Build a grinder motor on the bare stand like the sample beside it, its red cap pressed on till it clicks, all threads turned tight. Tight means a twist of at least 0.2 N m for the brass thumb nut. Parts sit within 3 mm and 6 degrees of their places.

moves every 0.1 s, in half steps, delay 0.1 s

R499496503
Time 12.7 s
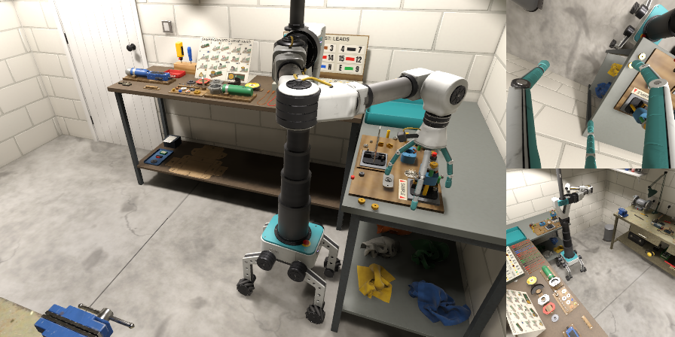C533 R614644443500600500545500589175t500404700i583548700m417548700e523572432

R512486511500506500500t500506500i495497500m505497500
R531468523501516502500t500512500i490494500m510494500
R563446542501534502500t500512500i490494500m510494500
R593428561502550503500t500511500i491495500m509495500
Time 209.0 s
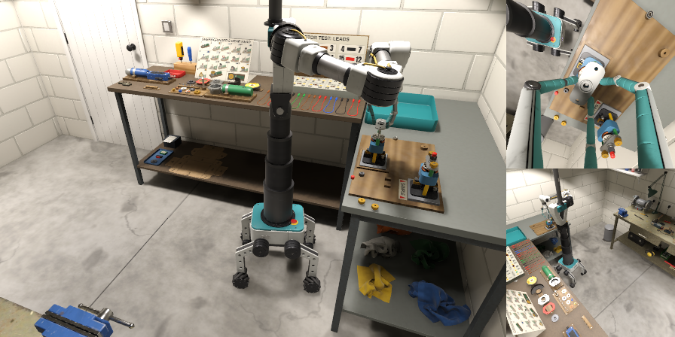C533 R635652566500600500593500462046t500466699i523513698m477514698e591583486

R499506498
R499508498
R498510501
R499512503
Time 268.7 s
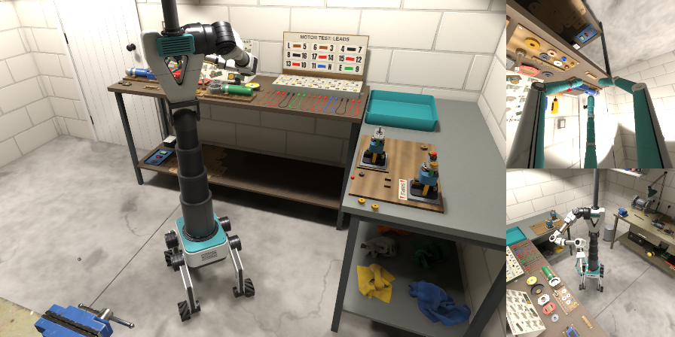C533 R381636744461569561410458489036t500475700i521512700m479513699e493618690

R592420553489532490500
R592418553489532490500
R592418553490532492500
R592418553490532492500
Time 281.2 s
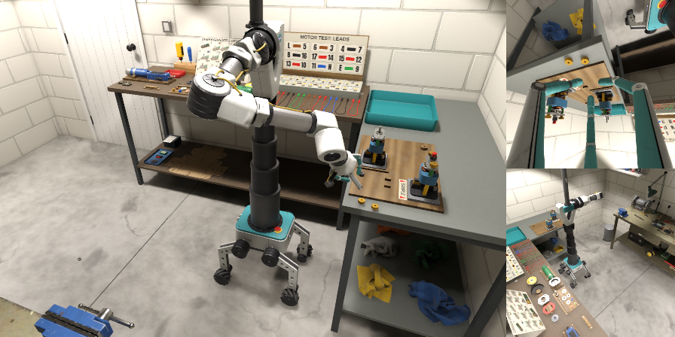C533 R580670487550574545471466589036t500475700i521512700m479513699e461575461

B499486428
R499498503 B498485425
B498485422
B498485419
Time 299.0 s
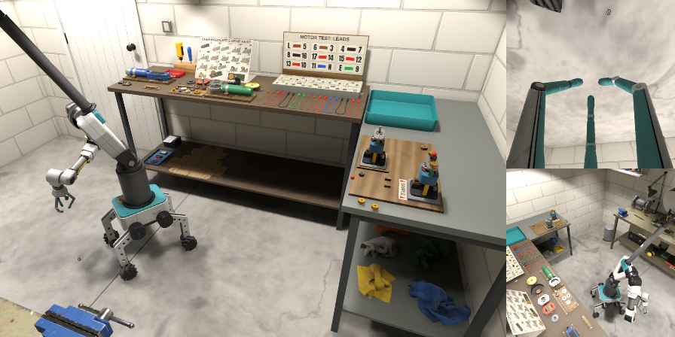C533 R197835661479596518408487463036t500475700i521512700m479513699e243752733

R531614430488492486500e505536442
R529614431488492486500e502534441
R530616433488492486500e502532437
R532616432488492486500e504532433
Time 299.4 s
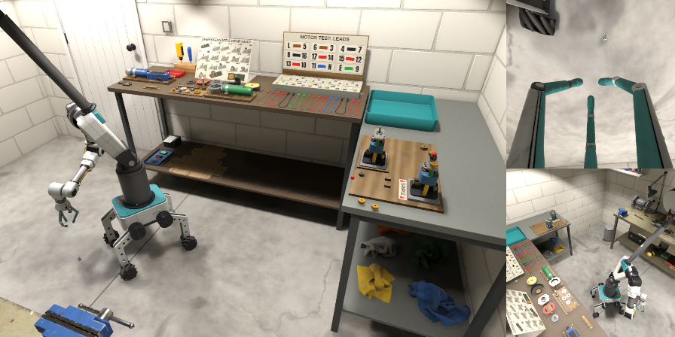C533 R203856649487598511409492459036t500475700i521512700m479513699e244759722

R532616432488492486500e503532428
R530614433488492489500e500530423
R529614431488492489500
R528610434490492488500
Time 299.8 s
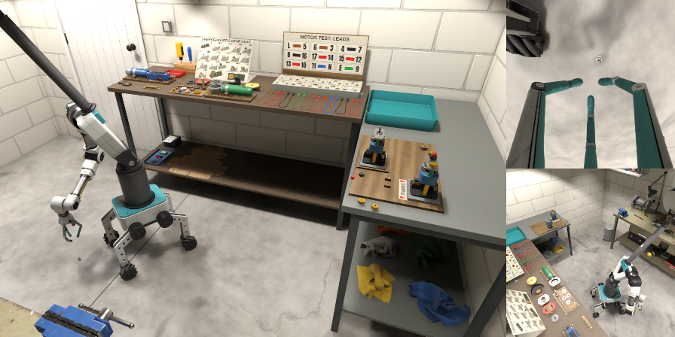C533 R209876637494600505411497455036t500475700i521512700m479513699e245764709

R523594444491494489500
R519570459492496491500
R511540476
hold
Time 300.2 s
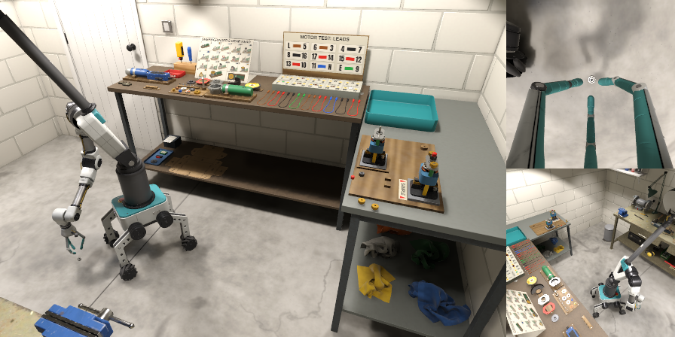C533 R212890628500600500412500453036t500475700i521512700m479513699e245767697

hold
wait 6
R498498501
hold
hold
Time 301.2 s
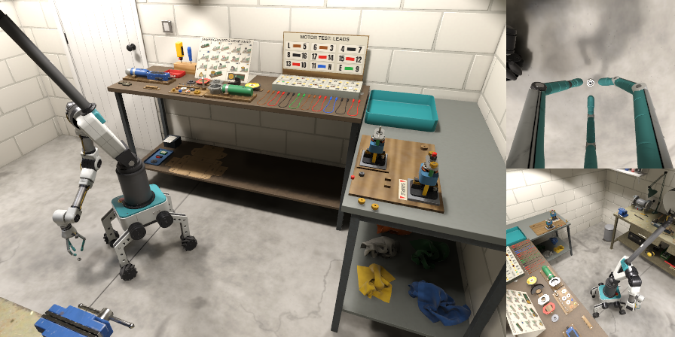C533 R212890628500600500412500453036t500475700i521512700m479513699e245767697

R493516504
R488534510
R483550514
R484556513
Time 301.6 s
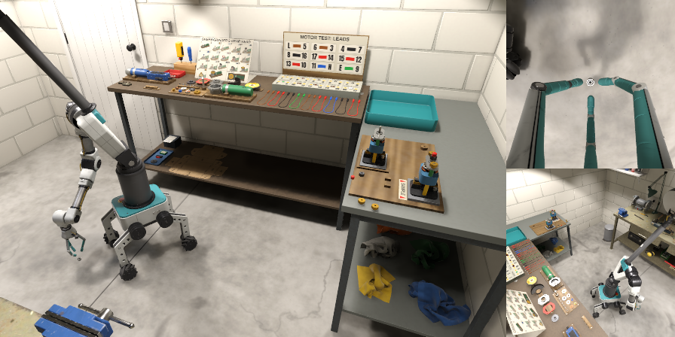C533 R211894629500600500412500453036t500475700i521512700m479513699e244767694

R488550508
R495538503
R499520503
hold
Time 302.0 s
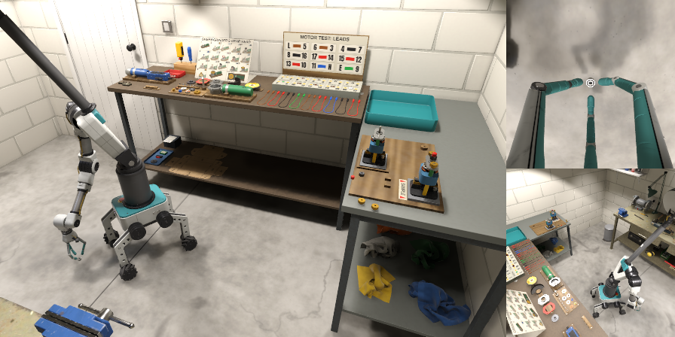C533 R209902630500600500412500453036t500475700i521512700m479513699e244768688

R500500500
hold
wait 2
R502500499
R502504499
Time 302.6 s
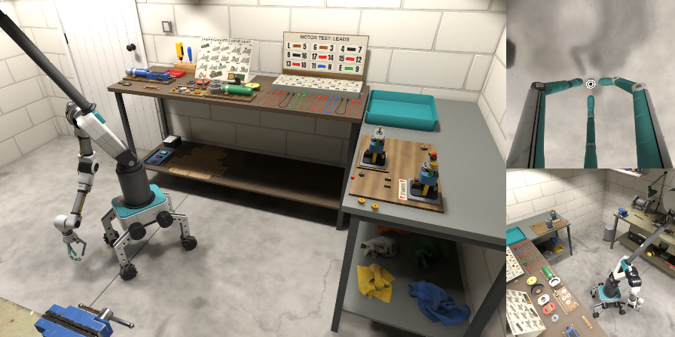C533 R209903630500600500412500453036t500475700i521512700m479513699e244768688

R502508499
R502510499
R500510500
R502510499
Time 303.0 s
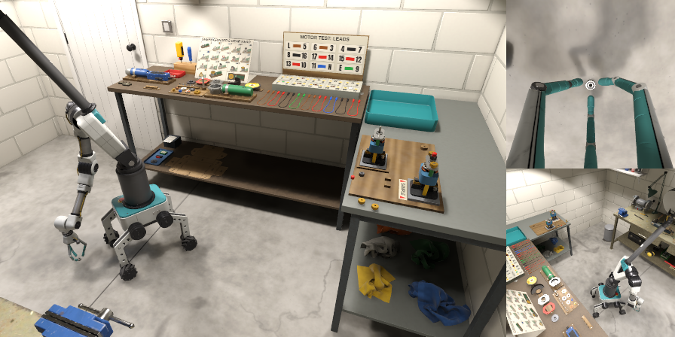C533 R209905630500600500412500453036t500475700i521512700m479513699e244768686

R500510500
R500510500
R500510500
R500510500
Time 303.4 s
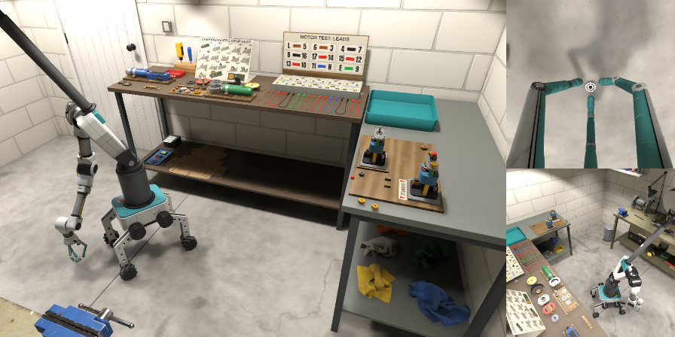C533 R209907630500600500412500453036t500475700i521512700m479513699e244768683

R500510500
R500510500
R500510500
R500510500
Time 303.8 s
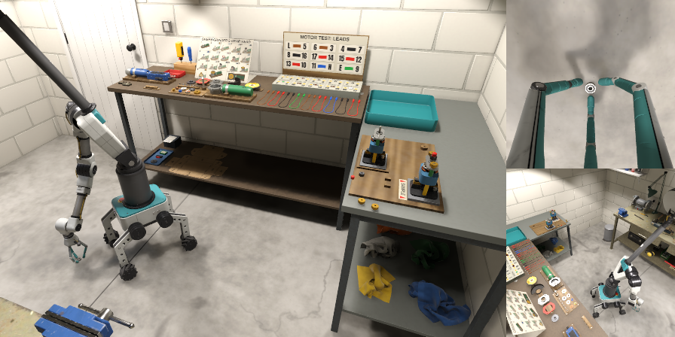C533 R209909630500600500412500453036t500475700i521512700m479513699e243768680

R501508502
R500498500
R501496502
hold
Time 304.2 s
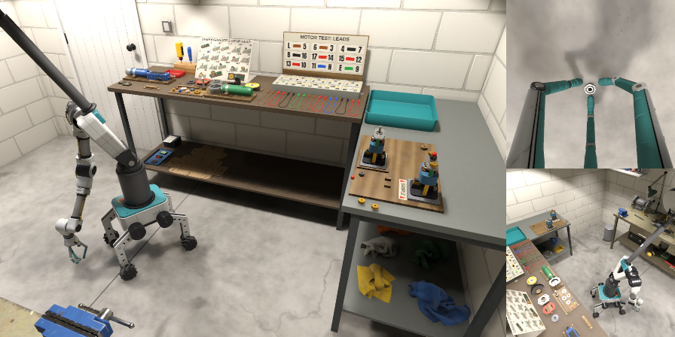C533 R209910630500600500412500453036t500475700i521512699m479513699e243768680

Rm499500500
hold
R500498500
Rt500502500i498499500m502499500
R501498502t500508500i493496500m507496500
R499496503t500512500i490494500m510494500
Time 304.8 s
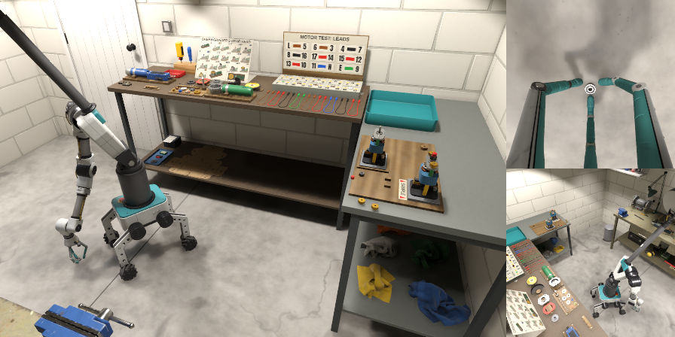C533 R209910630500600500412500453032t500478700i520511699m480511699e244768680

Rt500512500i490494500m510494500
Rt500504499i496498499m504498499
Rt500507497i490494496m510494496
Rt500512495i484491493m516490493
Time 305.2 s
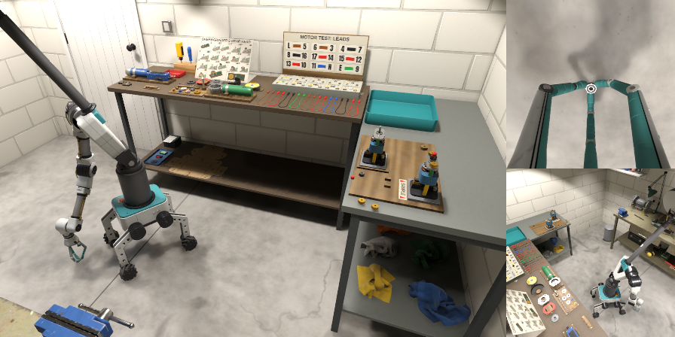C533 R209910630500600500412500453017t500486699i513507699m486508699e243768680

R500498500t500513495i483491493m517490493
hold
Rt500511496
Rm517489493
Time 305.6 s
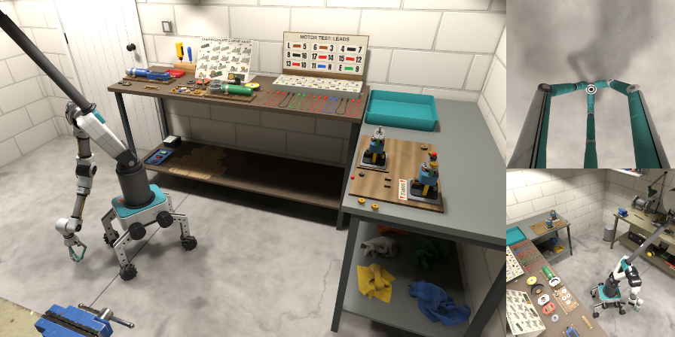C533 R209910630500600500412500453015t500487698i512507699m487508699e243768680

R500492500
R500486500
R500476500
R500468500
R500456500
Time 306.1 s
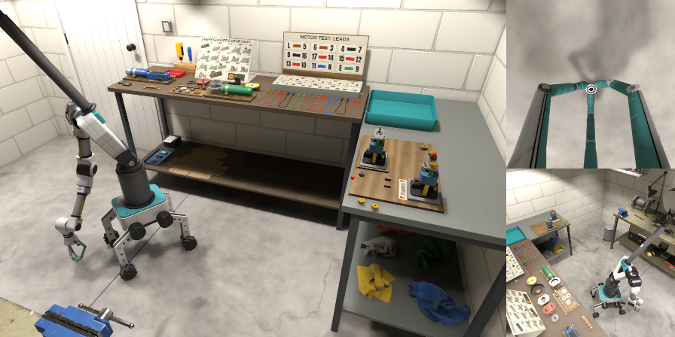C533 R209907630500600500412500453015t500487698i512507699m487508699e244768684

R500446500
R503454501
hold
R500490500
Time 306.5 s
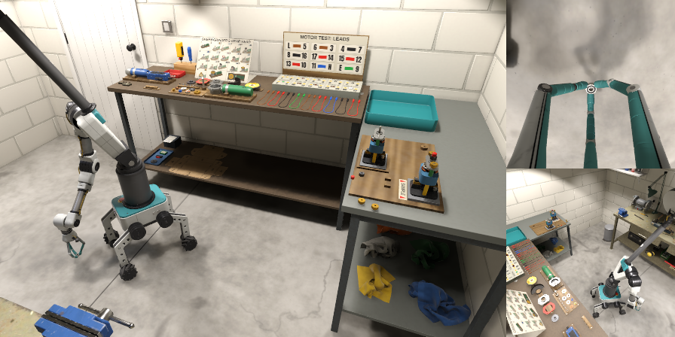C533 R209900630500600500412500453015t500487698i512507699m487508699e244768691

Ri484493494
hold
hold
R499478491
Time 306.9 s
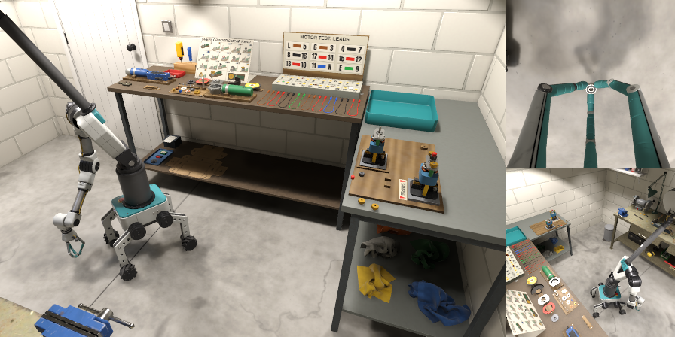C533 R209900630500600500412500453015t500487698i512507699m486508699e244768691

R495456482
R488424467
R484400458
R482384447t500510497m518490492e479492519
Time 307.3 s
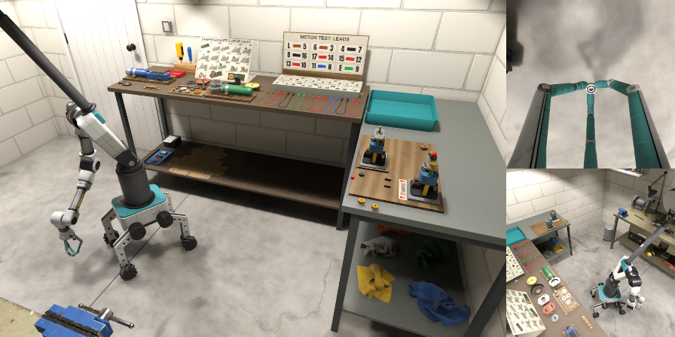C533 R207889626500600500412500453015t500487698i512507699m486508699e244767694

R482376447
R482376450
R483374452502498499500
R485374455
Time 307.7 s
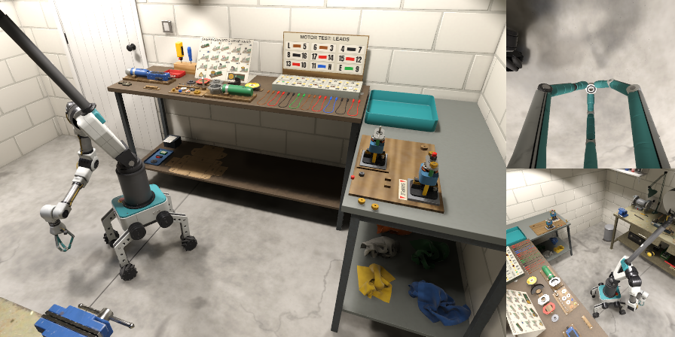C533 R204869617500600500412499453015t500487699i512507699m487508699e240766696

R486374457
R489374462
R488372463e473496484
R488372467
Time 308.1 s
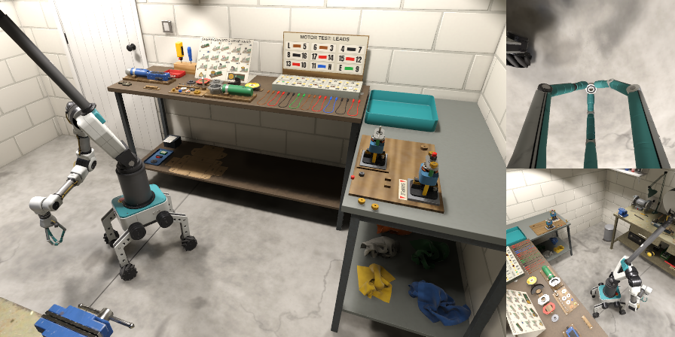C533 R202847610500600500412500452015t500487699i512507699m487508699e237766694

R489372469
R489372469
R490372471
R490370471i483493494
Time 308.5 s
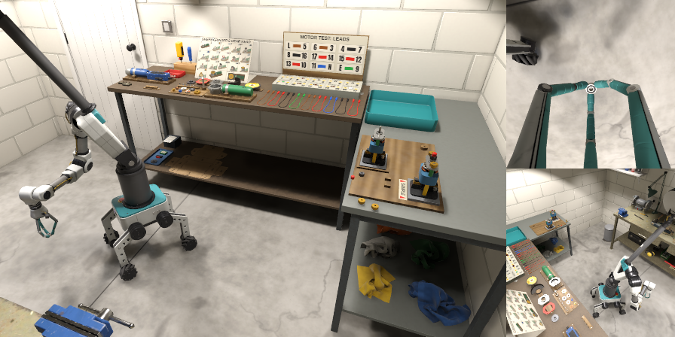C533 R200826605500600500412500452015t500487699i512507699m487508699e233765689

R493370471
R490368471e429474460
R492368469500500500500e366440485
R490368473e320406503
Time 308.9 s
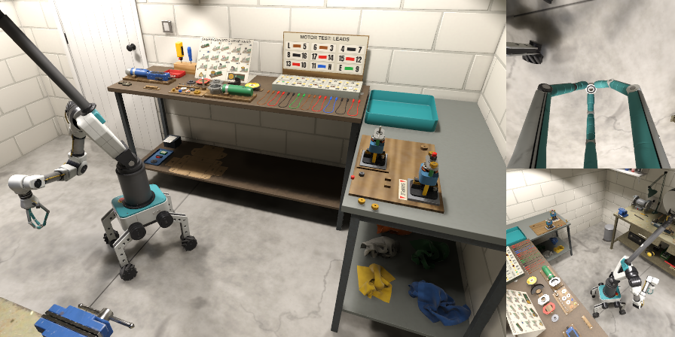C533 R199804599499600500412499452015t500487699i512507699m487508699e223762682

R491370479e319386501
R492370481e339378491
R495368482e362376483
R495366482501500497500e381376475
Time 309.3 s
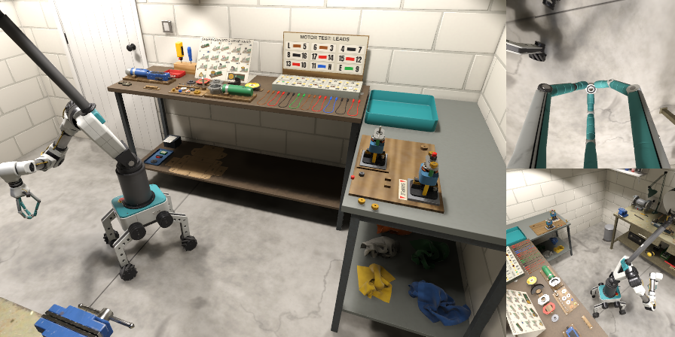C533 R197782596499600500412499452015t500487699i512507699m487508699e194742681

R495364482e399376470
R496364483e414378470
R496364483e424376471
R498364487e430364477
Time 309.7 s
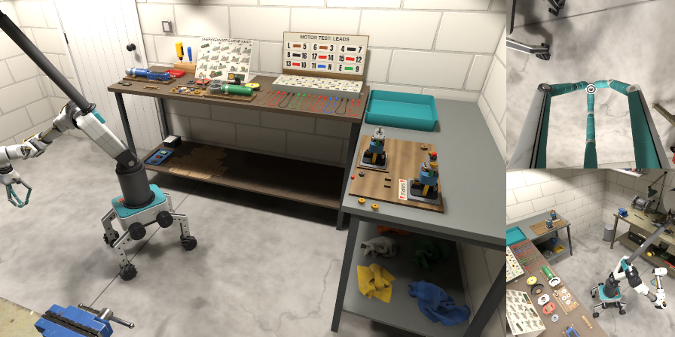C533 R196759593499600500412499452015t500487699i512507699m487508699e178721675

R497368488e437354484
R499386491e451366491
R501412494e466394499
R502448496e482438502
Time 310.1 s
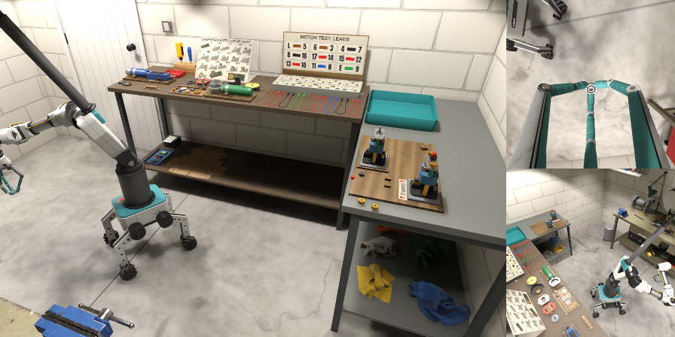C533 R195739591499600500412499452015t500487699i512507699m487508699e169698673

hold
hold
hold
hold
hold
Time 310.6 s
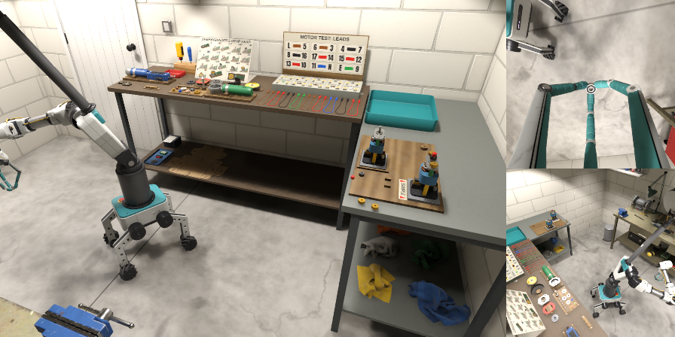C533 R195737591500600500412500452015t500487699i512507699m487508699e168695673

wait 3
R504494499t499509497i483493493
R504490499
R504480499e507488503
R502472499e512478507
R502462499499500503500e517466511
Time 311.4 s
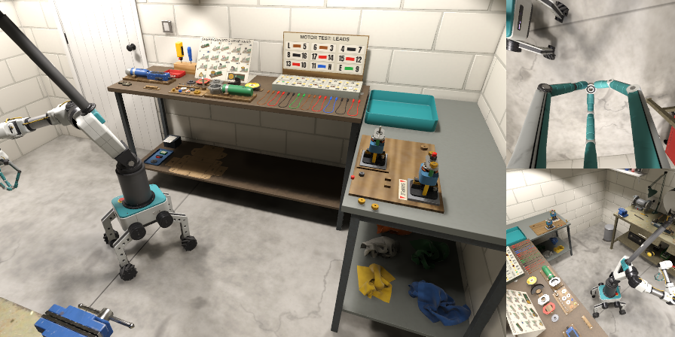C533 R196735591500600500412500452015t500487699i512507699m487508699e169693672

R504456499e519458511
R504452499e522450512
R503442501e523444514
R503436501e525440512
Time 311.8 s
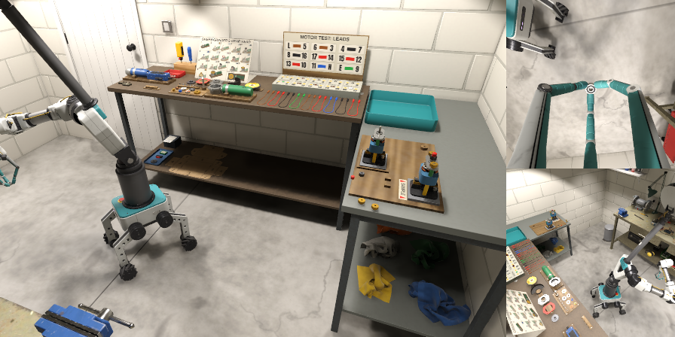C533 R196727591499600500412499452015t500487699i512507699m487508699e172684674

R502428499498500501500e524436511
R502432499e524436511
R503438501e522438512
R503446501e522442512
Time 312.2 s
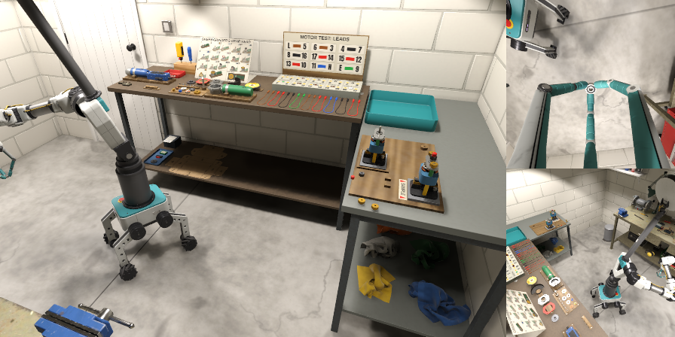C533 R196716591499600499412498452015t500487699i512507699m487508699e176673675

R503448501e523444509
R502444499e523444509
R502444499e522442507
R502446499e522444507
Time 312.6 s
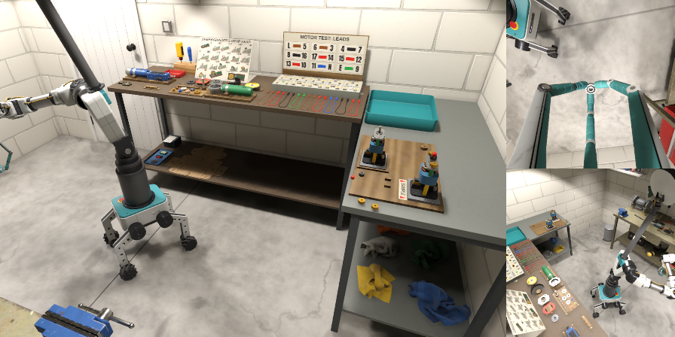C533 R196707591499600499412499452015t500487699i512507699m487508699e180663677

R502446499e522444507
R504444499e520442506
R504444499e519442507
R503446501t499509498i484493494m519491492e518446505
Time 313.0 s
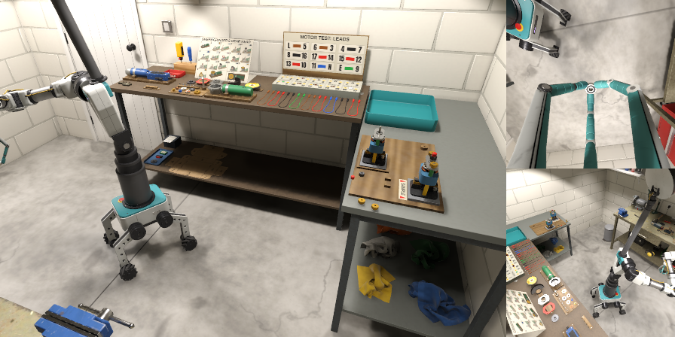C533 R196697591499600499412498452015t500487699i512507699m487508699e183652677

R502450499e518448505
R502446499e518446505
R503446501e518444505
R503442501e517444503
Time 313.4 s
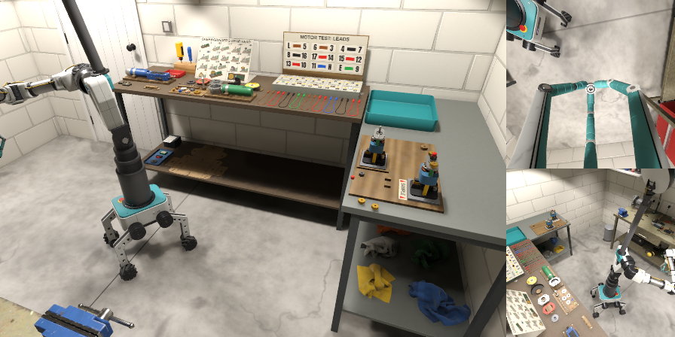C533 R196689591499600499412498452015t500486699i512507699m487508699e186643678

R502444499e517446503
R502444499500500500500e516444502
R502446499e514444503
R503446501e514446503
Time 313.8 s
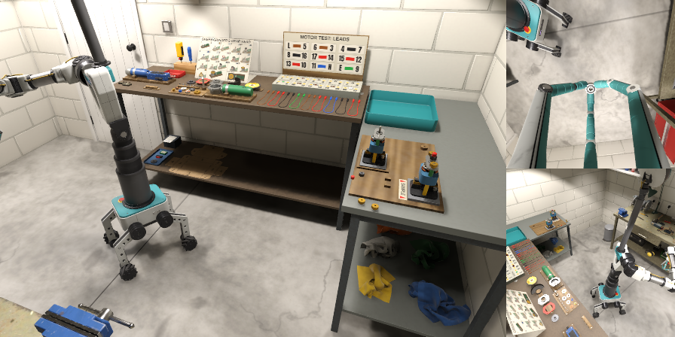C533 R196681591499600499412499452015t500486699i512507699m487508699e188636678

R503446501e513446501
R502444499e513446501
R502442499500500500500e510444501
R503446498e510448501
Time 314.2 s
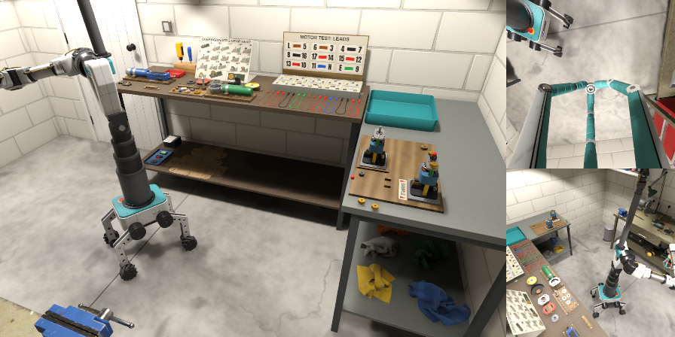C533 R195670591499600499412499452015t500486699i512507699m487508699e191624679

R504448499e510450501
R503446501e510448501
R503440501e509446499
R502442499500500500500e507446500
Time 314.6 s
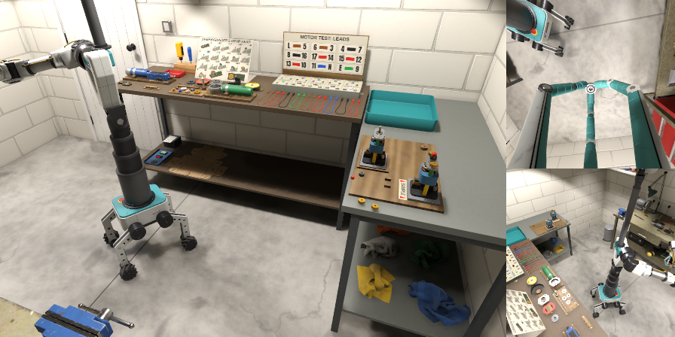C533 R196662591499600500413499452015t500486699i512507699m487508699e193615679

R503444498e506450498
R503450498e506454498
R503448501e506454498
R503446501502500499500e506452498
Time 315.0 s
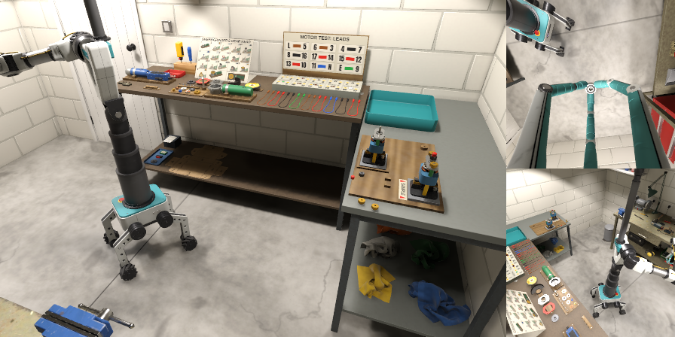C533 R196653591499600500413499452015t500486699i512507699m487508699e194607678

R503446501e504452499
R503448498t499510496i484494494m518490492e504456499
R503452498e504460499
R502454499e506462501
